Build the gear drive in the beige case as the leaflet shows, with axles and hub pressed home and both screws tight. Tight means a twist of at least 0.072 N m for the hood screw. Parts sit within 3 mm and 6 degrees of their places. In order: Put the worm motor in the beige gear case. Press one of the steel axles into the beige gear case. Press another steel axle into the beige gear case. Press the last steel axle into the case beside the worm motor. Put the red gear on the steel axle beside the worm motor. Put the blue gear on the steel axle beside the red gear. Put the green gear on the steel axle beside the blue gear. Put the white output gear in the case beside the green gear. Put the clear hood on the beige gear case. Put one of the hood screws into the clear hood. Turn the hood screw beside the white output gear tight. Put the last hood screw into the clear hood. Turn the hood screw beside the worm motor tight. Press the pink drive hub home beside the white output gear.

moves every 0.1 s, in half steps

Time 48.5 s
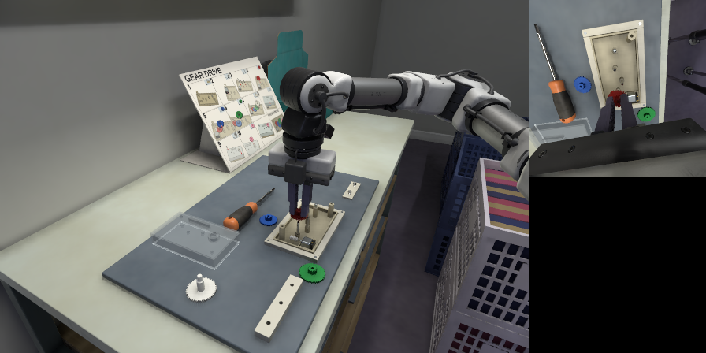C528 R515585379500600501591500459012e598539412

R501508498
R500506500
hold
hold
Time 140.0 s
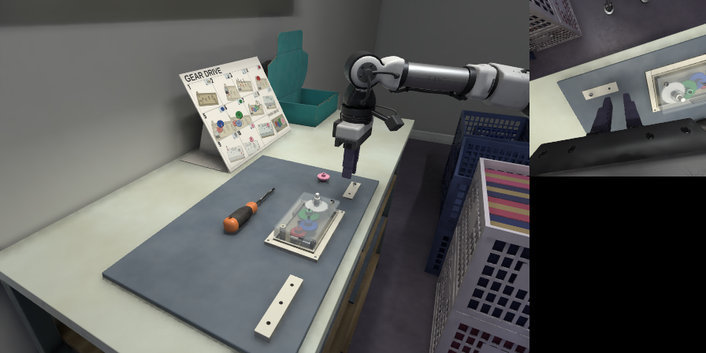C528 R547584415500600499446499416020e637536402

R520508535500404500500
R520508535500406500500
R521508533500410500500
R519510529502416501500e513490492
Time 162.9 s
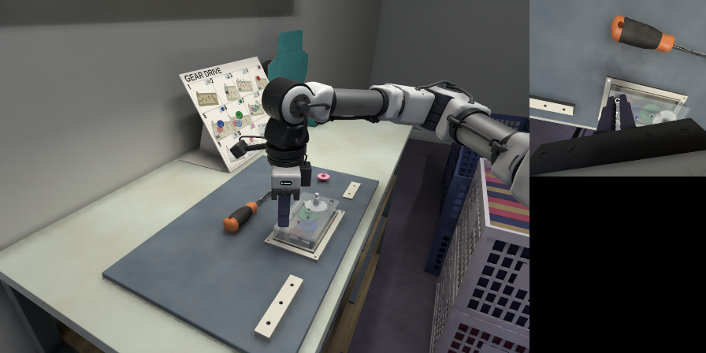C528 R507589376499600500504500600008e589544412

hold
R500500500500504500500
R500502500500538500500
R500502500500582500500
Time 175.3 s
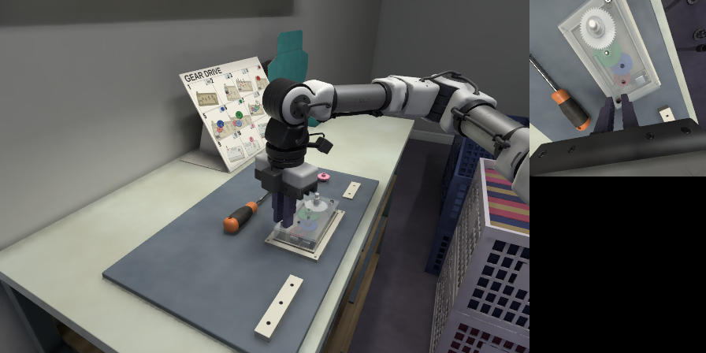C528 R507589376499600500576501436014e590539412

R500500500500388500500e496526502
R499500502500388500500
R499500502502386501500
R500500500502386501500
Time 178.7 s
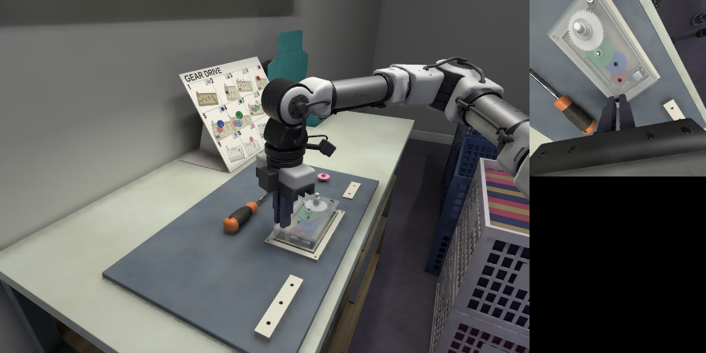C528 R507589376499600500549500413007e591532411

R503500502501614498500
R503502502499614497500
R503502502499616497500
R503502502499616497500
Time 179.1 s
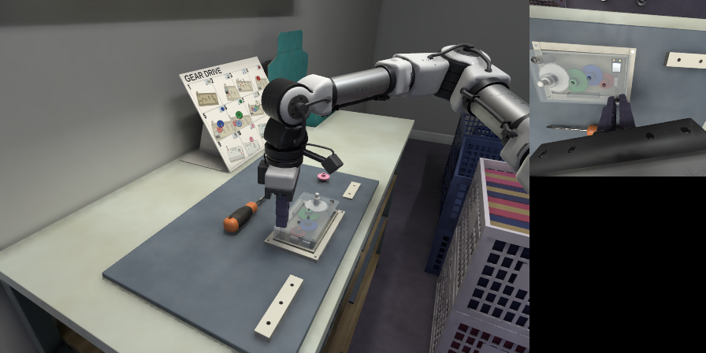C528 R507589376499600500468499405007e591526410

R504502501501616498500
R504502501501614498500
R503502499499614497500e498490496
R503502499499616497500e498508503
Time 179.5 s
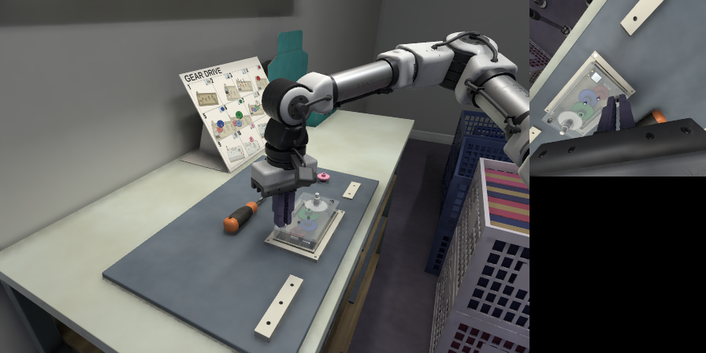C528 R507589376499600500408499461007e591521408

R503502499499616497500
R503502499498614499500e497498498
R502502501498614499500e499508502
R500502500498614499500
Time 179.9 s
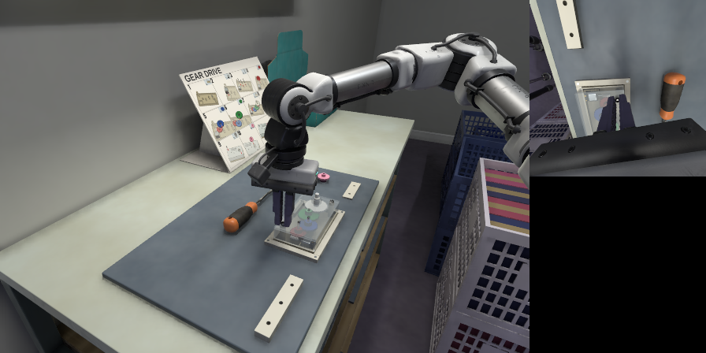C528 R507589376499600500410499543007e591521408

R500502500498596499500
R500502500501554498500
hold
hold
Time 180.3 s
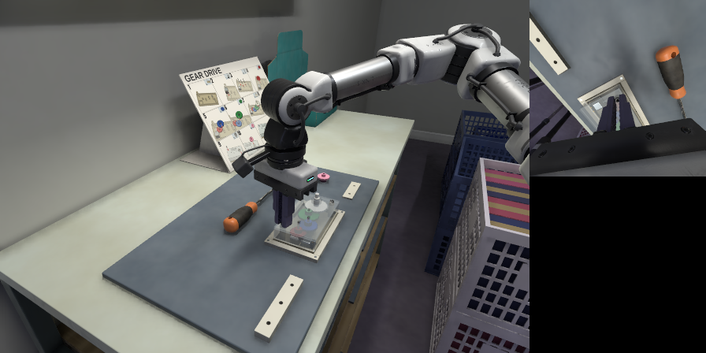C528 R507589376500600500430500571007e591517407

R500500500500500500500
hold
hold
hold
R500500500500500500510
R500500500500500500506
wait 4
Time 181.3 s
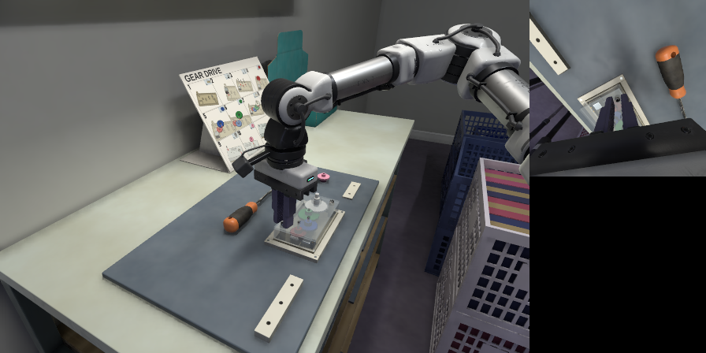C528 R507589376500600500430500571013e591517407

hold
R500500500500470500500
R500500500500424500500
R500500500499394502500
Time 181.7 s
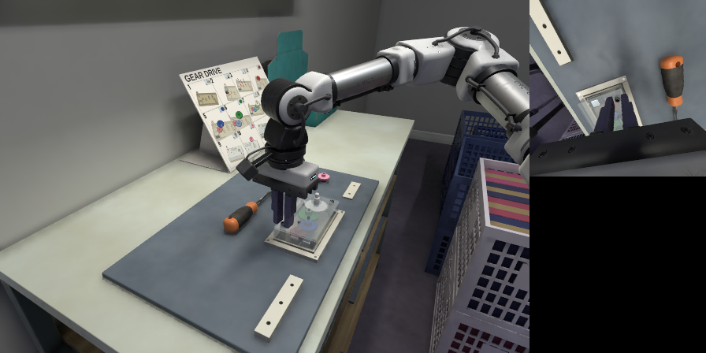C528 R507589376500600500414500551013e591519408

R500500500500386500500
R500502500500386500500e495540511
R500500500500386500500
R499500502500386500500
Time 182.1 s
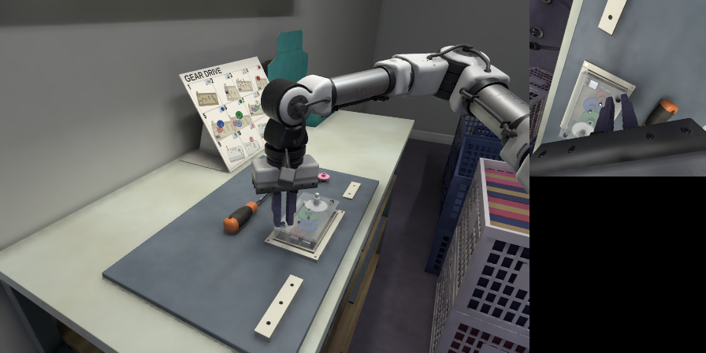C528 R507589376500600500405500470013e591527410

R500500500500386500500
R500500500500386500500
R500500500500386500500
R500500500500386500500
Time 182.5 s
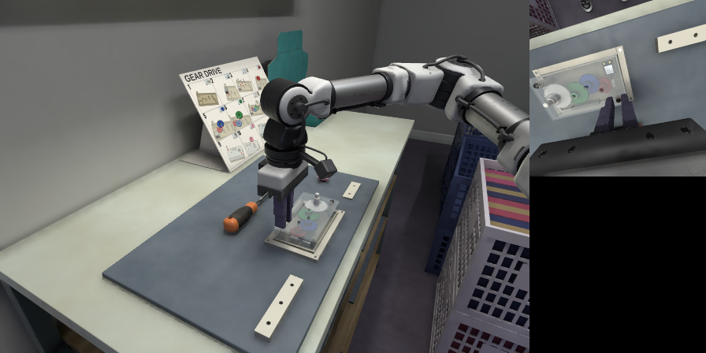C528 R507589376500600500459500409013e590532411

R500500500500388500500
R500500500500386500500e495530504
R500500500500386500500
R499500502500386500500
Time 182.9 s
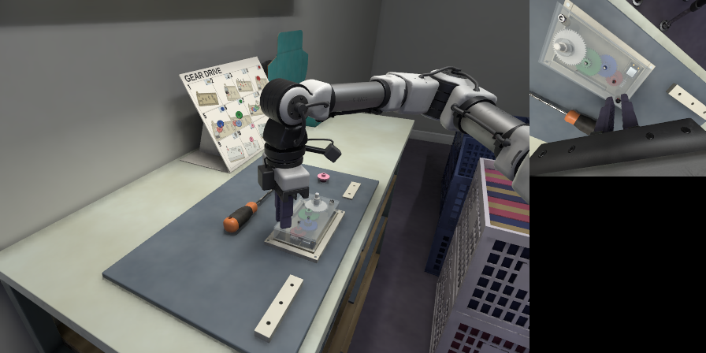C528 R507589376500600500540500408013e590538412

R499500502500386500500
R500500500500386500500
R502500501500386500500
R500500500500386500500
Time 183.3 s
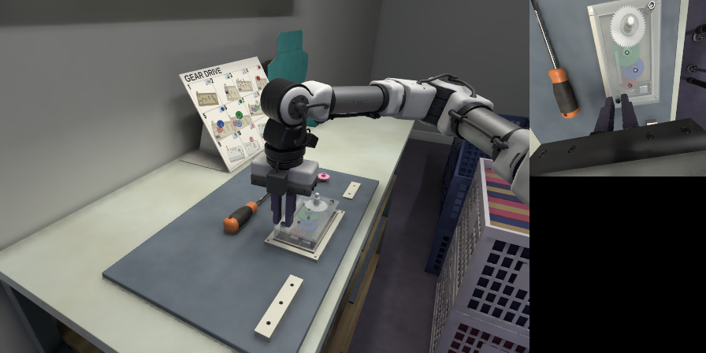C528 R507589376500600501595500469013e589541412

R500500500500386500500
R500500500500386500500
R500500500500386500500e500504500
R500500500500386500500e501486498
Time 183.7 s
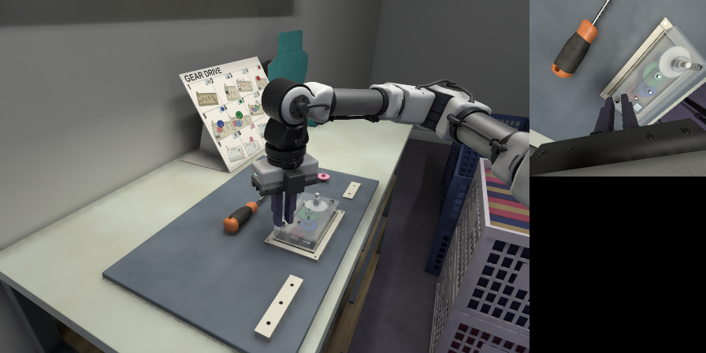C528 R507589376499600501587500550013e589544412

R500500500500386500500
R500500500500386500500
R500500500500388500500
R500500500500416500500
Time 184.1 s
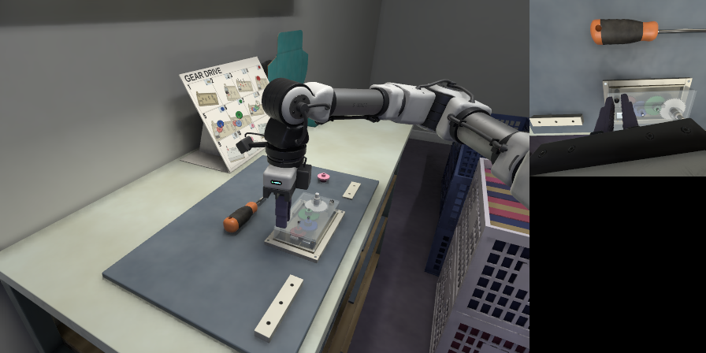C528 R507589376499600500531500595013e589544412

R500500500500460500500
hold
hold
R500500500500500500487
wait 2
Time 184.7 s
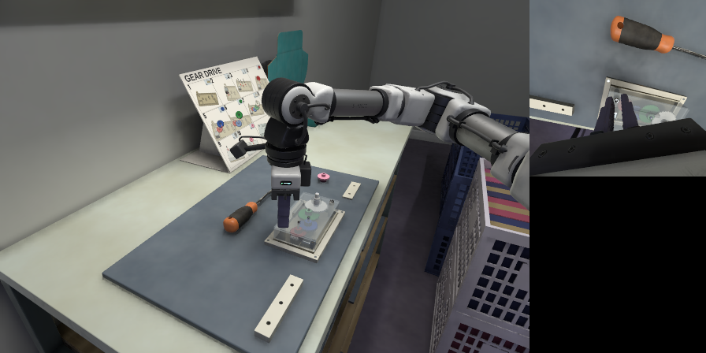C528 R507589376499600500503500600013e589545412

hold
hold
hold
R500500500500512500500
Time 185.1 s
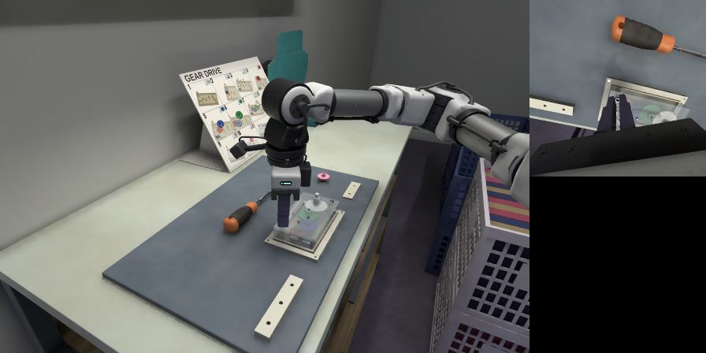C528 R507589376499600500503500600007e589545412

R500500500500552500500
R502500501500592500500
R501500503500610500500
R501500503499612497500
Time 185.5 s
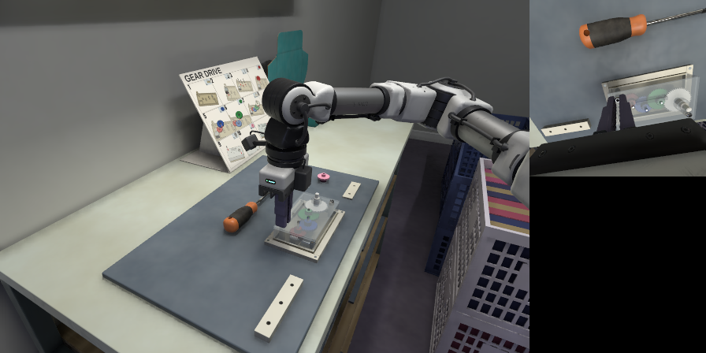C528 R507589376499600500556500583007e590542412

R501500503498614499500
R501500503500614500500
R501500503501614498500
R501500503501614498500
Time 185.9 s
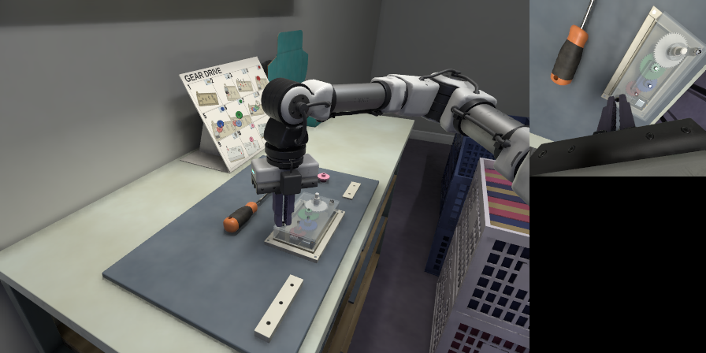C528 R507589376499600500597501525007e590538412

R501500503501614498500
R503500502500614500500
R503500502500614500500e502484497
R503500502499614497500
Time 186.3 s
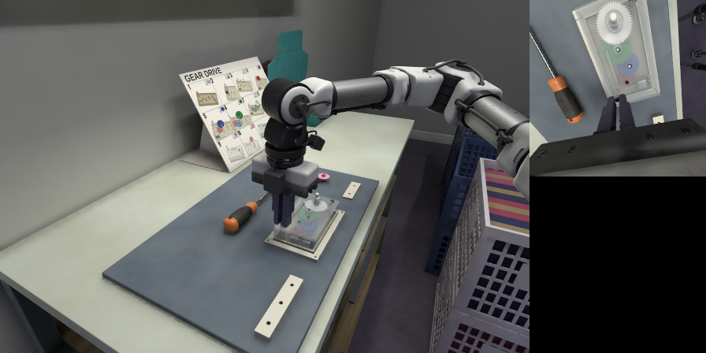C528 R507589376499600500577501436007e591533411

R502502501499614497500
R502500501501614498500
R503500502500614500500
R503500502498614499500
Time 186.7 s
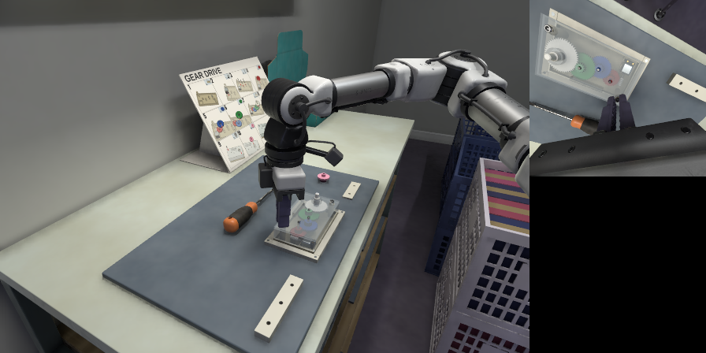C528 R507589376498600500504500400007e591528410

R502500501499614497500
R502500501499614497500
R502500501499614497500
R502500501501612498500e500478493
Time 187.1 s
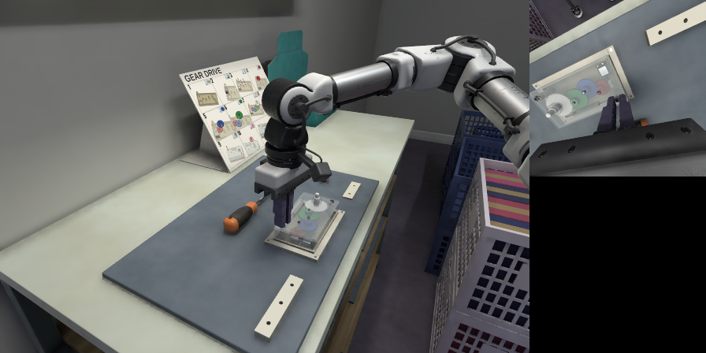C528 R507589376499600499428499430007e592521408

R502500501501606498500e497504501
R502500501500598500500
R501500498498588499500
R501500498498574499500e500498500
